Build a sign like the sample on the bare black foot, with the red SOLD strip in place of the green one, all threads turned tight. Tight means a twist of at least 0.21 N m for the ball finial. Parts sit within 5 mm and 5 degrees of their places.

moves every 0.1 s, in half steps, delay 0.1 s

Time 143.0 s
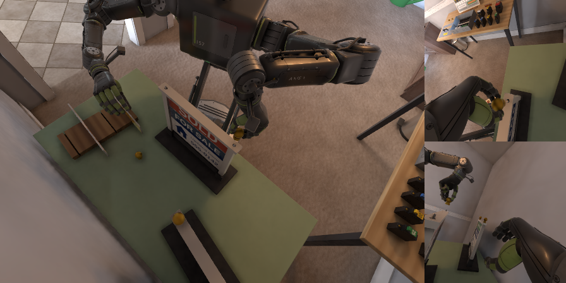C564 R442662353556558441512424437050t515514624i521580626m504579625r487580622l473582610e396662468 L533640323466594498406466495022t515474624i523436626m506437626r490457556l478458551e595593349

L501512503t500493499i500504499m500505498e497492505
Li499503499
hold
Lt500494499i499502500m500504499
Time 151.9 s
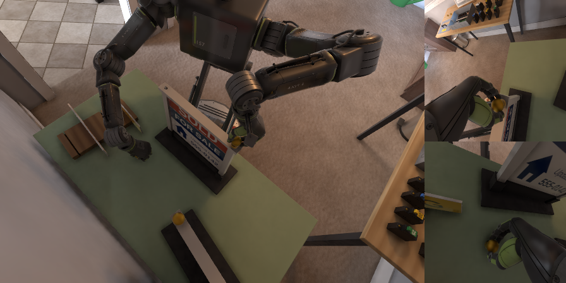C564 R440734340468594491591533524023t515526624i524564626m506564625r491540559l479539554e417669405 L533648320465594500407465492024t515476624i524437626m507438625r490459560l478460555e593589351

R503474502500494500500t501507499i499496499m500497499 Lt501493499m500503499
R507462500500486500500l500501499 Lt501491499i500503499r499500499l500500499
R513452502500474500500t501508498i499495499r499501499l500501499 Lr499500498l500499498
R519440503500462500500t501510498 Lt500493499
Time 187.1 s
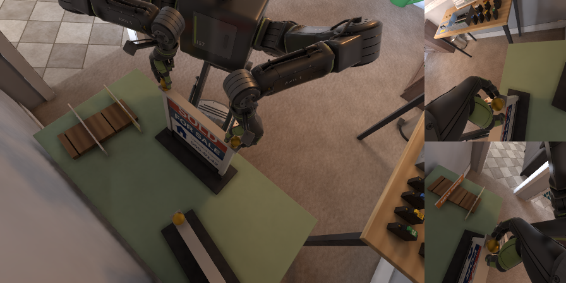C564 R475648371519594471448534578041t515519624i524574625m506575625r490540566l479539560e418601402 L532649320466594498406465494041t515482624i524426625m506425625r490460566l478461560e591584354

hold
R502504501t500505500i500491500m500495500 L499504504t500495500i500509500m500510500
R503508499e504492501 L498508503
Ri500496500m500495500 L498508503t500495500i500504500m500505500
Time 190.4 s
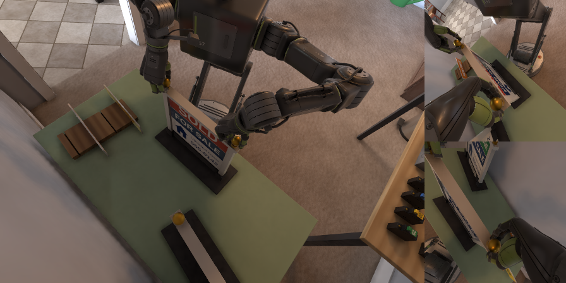C564 R475650371514594531460534415024t515526624i524565625m506566626r490541560l479541554e427570430 L532650320519594472554466423023t515473624i524435625m506435625r490457556l478458551e599610343

R497502505499614502500t502513497i499495499r500501497l500501498e528494476 L506502502499614497500t498492498i499503499e472496491
R498502506499614502500t503510498i499497500 L506502502498612499500t497491498i499505499e478476500
R501502506500606500500t505509498i499498500m500496499r500501498l500501498 L504502501498606499500t498490497e483454511
R501502503500586500500t506507499i499499500m500497499 L506502499499586497500t499490497i499508498e489458512
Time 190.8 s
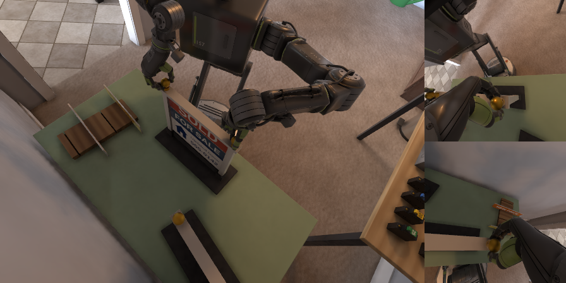C564 R475650371532594509410534474022t513527624i524563625m506565625r490542558l478541553e432569425 L531650320492594467478466409022t515473624i524433625m505437624r490457556l478458551e594609341

R501502503500560500500t506505499m500498499 L506502499499558497500t500491498m501501500
R501502503501530498500t504504499i500501500m500499499r500500501l501499501 L506502499498528499500i500507498
Rt503504499r500499502l501499502
Rr500499503l501499503 Lt500492498i500506499m501498501
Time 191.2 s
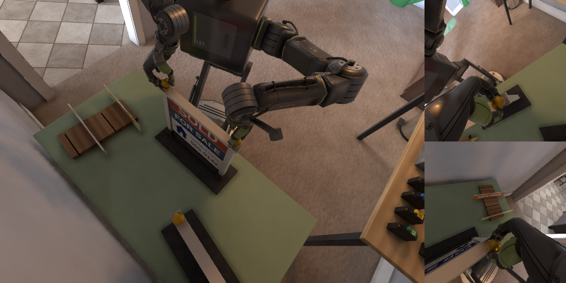C564 R475650371533594494407534517024t515525625i524564625m506565625r490543557l478542552e438566423 L531651321478594475440466428020t514472624i523433625m506440624r490457556l478458551e592604342

Rt500507499i500498500m500498500 L505500496498500499500t500493498i499505499
Rt500510498i499497499m500497499r500501500l501500500 Lt500494499m500497502
Rt500511497i499497499r500501498l500501498 Lt499496499i500505499
R500502500500494500500t500507498m500498499l500500499 L506502499497492501500t500497500i500503500m500498501r500500501
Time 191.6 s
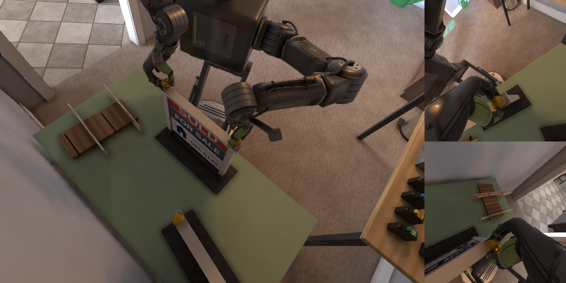C564 R475650371534594494408534517023t515525625i524563625m506564625r490542560l479540554e438566423 L531650321478594475439467428020t514472624i523433625m506440624r490457556l478458551e592604342

R500500500500474500500t500501500i501500500m500499500r500499500l500500501 L504500501497472501500t500499500i500501500m501499500r500501500
R500498500500448500500t500498500i500502500m500502500r500499501 L504496501497446501500t501501500i500498500m501498500r500500499e504488508
R499494497500418500500t500496500i500504500m500504500r500499502 L502494501497418501500t501503500i500496500m500496500r500500499
R499494497500400500500t500494499i500508500m500508500 L498494503499398502500t501506500i500493500m500491500r500500501l500500501e512486511
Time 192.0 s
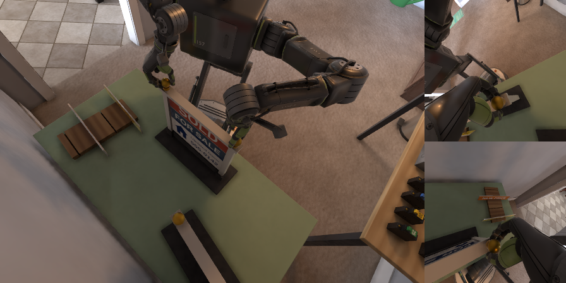C564 R475649371534594501406534499025t516524625i524564625m506564625r490542559l478541554e435568424 L531650321483594471454466418023t513473624i524432626m506438625r490457556l478458551e592603343

R502498497500394500500t500494500i500509501m500509501r500500502l500499503 L496496502499390502500t501508500i500494500m500488500r500501504l501502503
R504502498501398498500t499497500r500500502l501498503e446532505 L494498501499394502500t501505500i500497500l500501503e518488512
R503502499500418500500r500500502 L496500502500416500500t501503500m501495500r500502506l500502505
R502500501498444499500t500501500m501501500r500500502l500499502 L496500502500444500500l500500503
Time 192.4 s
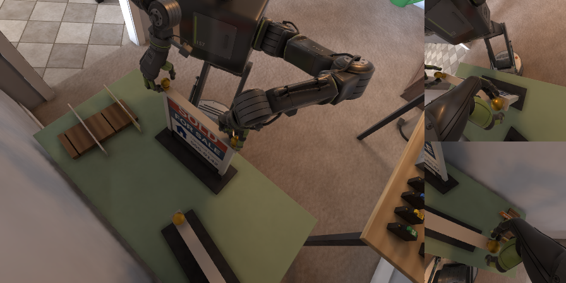C564 R475649371524594525433534434041t515518624i524574625m506574625r490541561l478540557e424575425 L532649320509594467524466409040t515480624i524425626m506426625r490458559l478460554e596602345

R501502503500472500500t500501500r500500502l500500502 L499502502499472502500m500501500r500501505l500500503
R501502503500492500500r500500502 Lr500500502
Rr500500502 Lr500500502
L501500503500500500500l501500501
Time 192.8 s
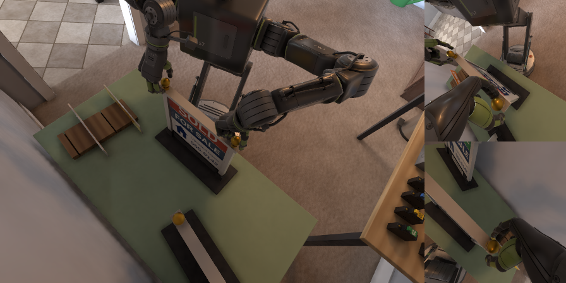C564 R475648371517594530452534419041t515519624i524574626m507575625r490541564l479539559e420578425 L532649320517594470547466419041t515481624i524425626m506425625r490460565l478460558e598601346

Rr500499501
Rt500508500i500491500m500491500r500499501 L498502503t500492500i500509500m500508500l501501502
R501506506t500512500i500487500m500488500 L499506502t500488500i500513500m500511500l500501501
R500510507500498500500t500512500m500488500 L500510500t500488500i500512500m500512500
R500508507t500504500m500494500 L502508501t500499500m500505500
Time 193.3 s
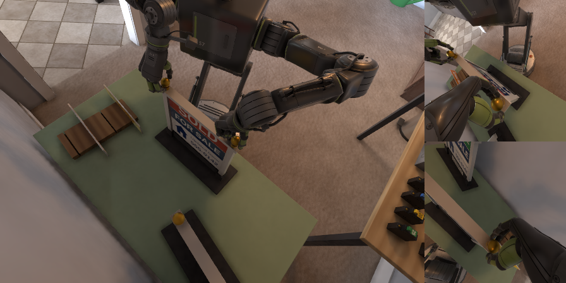C564 R475649371517594530452534419027t515525624i524567626m507567626r490540566l479539559e420578425 L532649320517594470547466419027t515475624i524433626m506432625r490460566l479461560e598601346

Rt501509497i499496498m499496497r500500499 Lt500497499i499503499m500501500
R499506504t502523492i498490496m499490494r500500497l500501498 Lt502482495i498508497m500506497r500500498l500500499
R499506504t503531487i498486494m499485492l501500497 Lt503470490i497514495m500512495r500500497l501500497
Rt503533486i498484494m499483492r500500497l501500497 Lt504464486i497517494m499516493
